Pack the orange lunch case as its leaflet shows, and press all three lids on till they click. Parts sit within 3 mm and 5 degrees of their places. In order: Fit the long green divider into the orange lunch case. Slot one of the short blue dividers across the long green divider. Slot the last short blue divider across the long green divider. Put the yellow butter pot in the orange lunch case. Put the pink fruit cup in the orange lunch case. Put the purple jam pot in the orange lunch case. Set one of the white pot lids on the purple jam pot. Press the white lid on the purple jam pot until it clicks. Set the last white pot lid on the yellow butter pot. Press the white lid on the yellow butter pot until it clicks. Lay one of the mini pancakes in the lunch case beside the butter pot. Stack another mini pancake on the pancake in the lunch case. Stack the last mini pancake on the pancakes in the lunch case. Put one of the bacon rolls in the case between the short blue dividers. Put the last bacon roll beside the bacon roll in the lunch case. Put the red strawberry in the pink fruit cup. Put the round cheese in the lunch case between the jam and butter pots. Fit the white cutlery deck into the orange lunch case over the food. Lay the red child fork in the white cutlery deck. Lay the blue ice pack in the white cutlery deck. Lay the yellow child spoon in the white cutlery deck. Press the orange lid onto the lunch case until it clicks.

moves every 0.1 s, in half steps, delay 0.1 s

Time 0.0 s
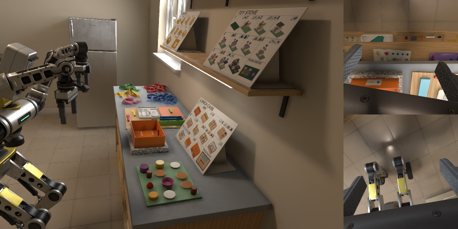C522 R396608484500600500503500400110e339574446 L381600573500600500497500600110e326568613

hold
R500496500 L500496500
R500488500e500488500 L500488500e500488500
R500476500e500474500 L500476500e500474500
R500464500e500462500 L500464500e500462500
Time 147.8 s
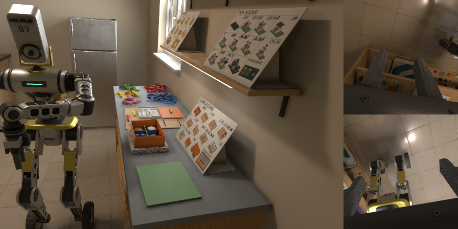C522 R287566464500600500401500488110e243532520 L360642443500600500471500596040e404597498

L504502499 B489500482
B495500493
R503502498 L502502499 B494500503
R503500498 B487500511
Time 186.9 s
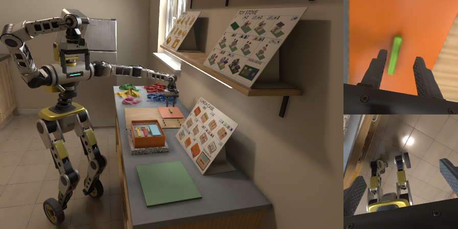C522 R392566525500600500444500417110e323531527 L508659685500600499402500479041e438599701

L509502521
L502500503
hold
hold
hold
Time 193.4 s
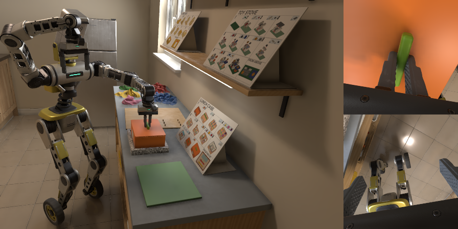C522 R392566525500600500444500417110e323532527 L474650565500600500404500473014e439598628

L500534500
L500528500
hold
hold
hold
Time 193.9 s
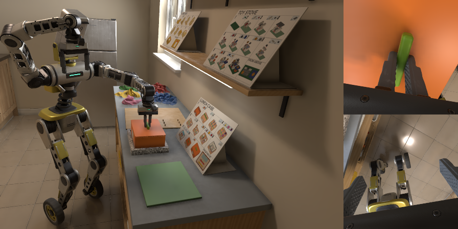C522 R392566525500600500444500417110e323532527 L474650565500600500404500473014e440598629

L500532500
L500536500
L500542500
L500544500
L500536500
L500528500
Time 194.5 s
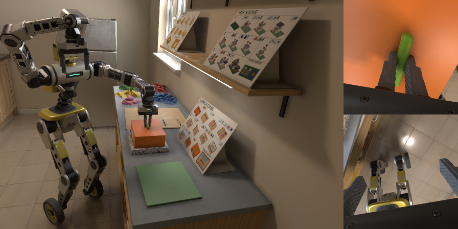C522 R391566525500600500444500417110e323532527 L474650565500600500404500473014e439598628

L500526500
hold
hold
L500512500
L500502500
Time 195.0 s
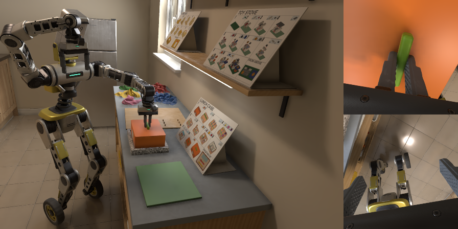C522 R392566525500600500444500417110e323532527 L474650565500600500404500473014e440598629

L500498500
L500500500500500500514
hold
L500500500
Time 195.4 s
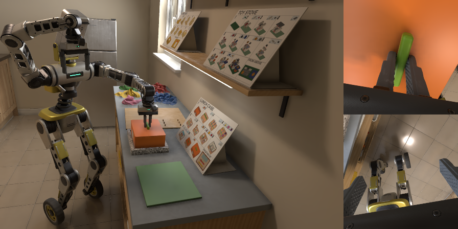C522 R392566525500600500444500417110e323532527 L474650565500600499404500473028e440598629

hold
L499496498
L498474501
L494448505
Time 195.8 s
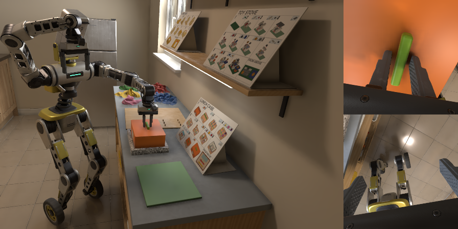C522 R392566525500600500444500417110e323532527 L474648565500600500404500473028e440597629

L472436516
L446438532500500500533
L427446546
L416454552e524488570
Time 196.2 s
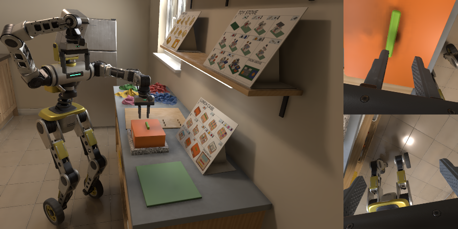C522 R392566525500600500444500417110e323532527 L464635571501600499404501473061e445594640

L412460553e520470565
L415464551e513458559
L429470542e507462545
L448478530502500503500e502470526
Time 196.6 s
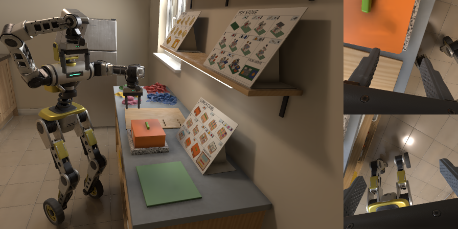C522 R392566525500600500444500417110e323532527 L446627582501600499404501473061e448586653

L472490516e500482510
hold
hold
hold
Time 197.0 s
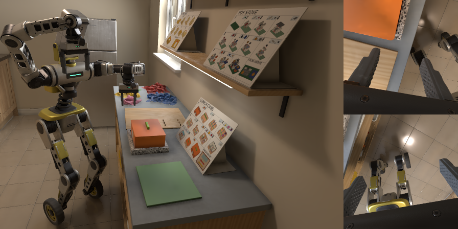C522 R392566525500600500444500417110e323532527 L443626584500600500404500473061e448584654

hold
L500500500
hold
hold
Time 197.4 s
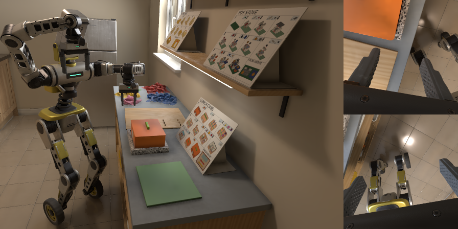C522 R392566525500600500444500417110e323532527 L443625584500600500404500474061e448584654

hold
hold
hold
hold
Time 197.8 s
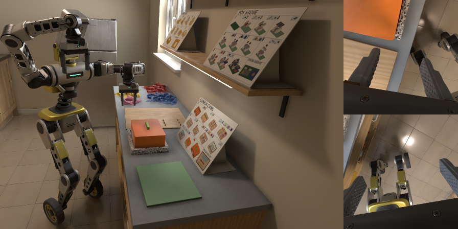C522 R392566525500600500444500417110e323532527 L443625584500600500404500474061e448584654

done
